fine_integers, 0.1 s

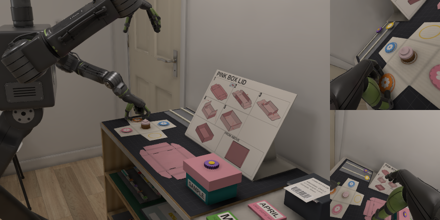R 423 63 1244, 0 0 -100, 100 0 0, 96, tips 15 -12 123, 21 106 124, 4 106 125, -13 107 122, -28 104 102. L 433 253 810, 0 0 -100, -99 11 0, 28, tips 16 -17 107, 17 -74 108, 6 -45 63, -10 -43 56, -22 -41 51. Base. Camera 168 -1205 1362, 25 91 -32, 96 -26 0
42273,6259,124448,22216,22212,-42,9600,1494,-1201,12307,2111,10563,12425,394,10632,12533,-1255,10667,12163,-2815,10435,10224,43299,25275,81001,-20916,23403,-32,2784,1558,-1691,10744,1655,-7433,10756,611,-4517,6265,-970,-4322,5568,-2181,-4124,5079,0,0,0

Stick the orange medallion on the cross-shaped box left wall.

42255,6247,124474,22213,22209,-32,9600,1492,-1200,12307,2113,10562,12425,393,10631,12533,-1256,10666,12164,-2816,10434,10224,43797,24952,82266,-20924,23397,-16,3361,1558,-1391,10844,1555,-7933,10856,613,-4439,6315,-984,-4261,5579,-2145,-4125,5077,8,-18,0
